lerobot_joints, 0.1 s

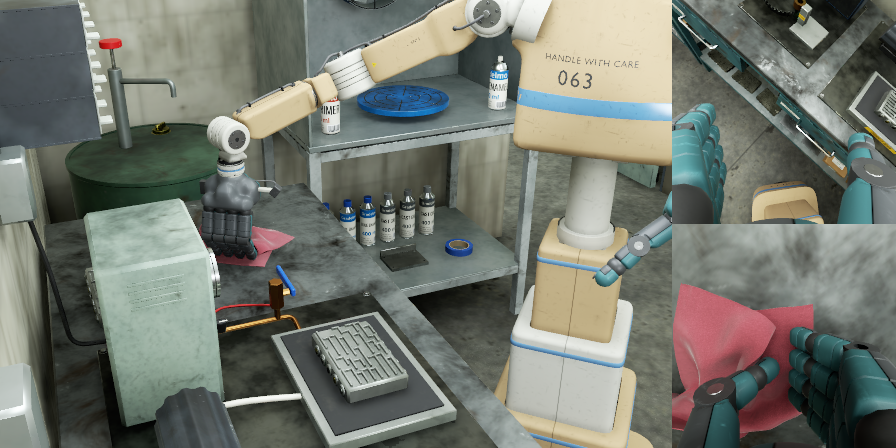R joints 2 63 58 66 -77 -37, 334 -737 32, 0 -1 -100, 99 15 0, 11, tips 0 -20 180, 43 17 183, 14 17 183, -14 17 183, -43 17 183. L joints 27 11 114 20 -103 108, 595 176 248, 53 -21 -82, -6 -98 21, 156, tips 0 97 180, 43 -93 183, 14 -93 183, -14 -93 183, -43 -93 183. Torso joints 677. Camera 1656 127 837, -82 -38 -44, -41 91 -2
{"right_j1.pos": 2.0, "right_j2.pos": 63.3, "right_j3.pos": 58.3, "right_j4.pos": 65.7, "right_j5.pos": -77.3, "right_j6.pos": -36.9, "right_grip.pos": 7, "right_thumb_x.pos": 0.0, "right_thumb_y.pos": -19.6, "right_thumb_z.pos": 180.2, "right_index_x.pos": 42.7, "right_index_y.pos": 17.3, "right_index_z.pos": 183.5, "right_middle_x.pos": 14.2, "right_middle_y.pos": 17.3, "right_middle_z.pos": 183.5, "right_ring_x.pos": -14.2, "right_ring_y.pos": 17.3, "right_ring_z.pos": 183.5, "right_little_x.pos": -42.7, "right_little_y.pos": 17.3, "right_little_z.pos": 183.5, "left_j1.pos": 26.7, "left_j2.pos": 10.8, "left_j3.pos": 113.8, "left_j4.pos": 20.4, "left_j5.pos": -103.3, "left_j6.pos": 107.8, "left_grip.pos": 100, "left_thumb_x.pos": 0.0, "left_thumb_y.pos": 96.6, "left_thumb_z.pos": 180.2, "left_index_x.pos": 42.7, "left_index_y.pos": -93.4, "left_index_z.pos": 183.4, "left_middle_x.pos": 14.2, "left_middle_y.pos": -93.4, "left_middle_z.pos": 183.4, "left_ring_x.pos": -14.2, "left_ring_y.pos": -93.4, "left_ring_z.pos": 183.4, "left_little_x.pos": -42.7, "left_little_y.pos": -93.4, "left_little_z.pos": 183.4, "t1.pos": 676.9}

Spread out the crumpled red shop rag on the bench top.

{"right_j1.pos": -2.2, "right_j2.pos": 63.8, "right_j3.pos": 65.2, "right_j4.pos": 66.6, "right_j5.pos": -76.8, "right_j6.pos": -24.2, "right_grip.pos": 7, "right_thumb_x.pos": 0.0, "right_thumb_y.pos": -20.5, "right_thumb_z.pos": 181.1, "right_index_x.pos": 42.7, "right_index_y.pos": 17.6, "right_index_z.pos": 183.9, "right_middle_x.pos": 14.2, "right_middle_y.pos": 17.6, "right_middle_z.pos": 183.9, "right_ring_x.pos": -14.2, "right_ring_y.pos": 17.6, "right_ring_z.pos": 183.9, "right_little_x.pos": -42.7, "right_little_y.pos": 17.6, "right_little_z.pos": 183.9, "left_j1.pos": 26.7, "left_j2.pos": 10.8, "left_j3.pos": 113.8, "left_j4.pos": 20.5, "left_j5.pos": -103.3, "left_j6.pos": 107.8, "left_grip.pos": 100, "left_thumb_x.pos": 0.0, "left_thumb_y.pos": 96.6, "left_thumb_z.pos": 180.2, "left_index_x.pos": 42.7, "left_index_y.pos": -93.4, "left_index_z.pos": 183.4, "left_middle_x.pos": 14.2, "left_middle_y.pos": -93.4, "left_middle_z.pos": 183.4, "left_ring_x.pos": -14.2, "left_ring_y.pos": -93.4, "left_ring_z.pos": 183.4, "left_little_x.pos": -42.7, "left_little_y.pos": -93.4, "left_little_z.pos": 183.4, "t1.pos": 676.9}
